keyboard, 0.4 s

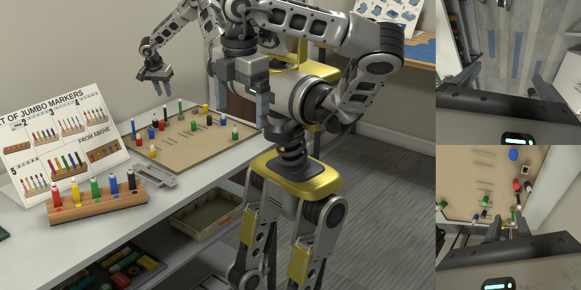R -239 765 1882, 17 96 24, -92 7 39, 30. L 28 419 917, 0 100 0, 61 0 -79, 110. Base. Camera 935, -2 47 88, 100 4 0

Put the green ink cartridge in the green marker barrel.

R> d29 f15 w68 i4 e12 j2
